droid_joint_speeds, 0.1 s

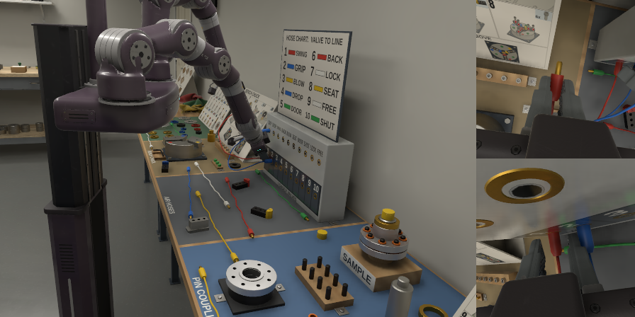R joints -51 78 24 43 -28 -12 74, 447 332 96, 37 62 -70, 24 -79 -57, 29. L joints 52 4 69 78 62 16 -93, 358 480 234, 40 12 -91, 30 -96 0, 14. Torso joints 916. Base. Camera 297 -1110 550, 3 95 -31, 100 -2 4

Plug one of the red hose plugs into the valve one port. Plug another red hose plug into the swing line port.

[0.13, -1.08, 0.65, 0.76, 0.19, -0.34, -0.31, 0.69, -0.14, -0.16, 0.15, 0.04, 0.12, -0.07, 0.00, 1.00, 0.000, 0.000, 0.000, 0.00]
